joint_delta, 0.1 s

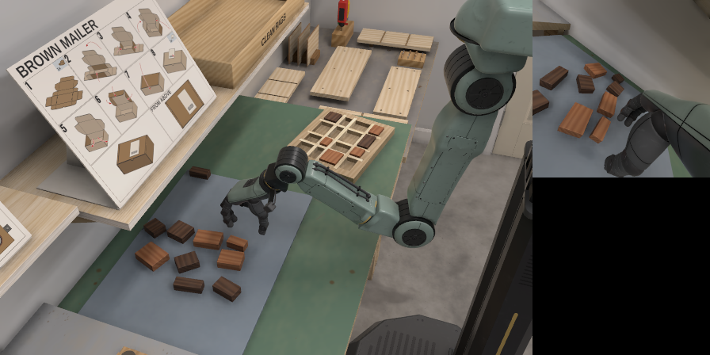R joints -15 4 121 -12 -90 15, 560 100 70, 0 -2 -100, 100 -8 0, 71, tips 19 11 149, 31 101 150, 8 101 150, -14 48 80. Torso joints 621. Base. Camera 122 996 1050, 30 -71 -64, -93 -36 -3

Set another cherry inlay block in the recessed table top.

R461519475528516479501t500500500i500500500m500500500r500500500 B500500500
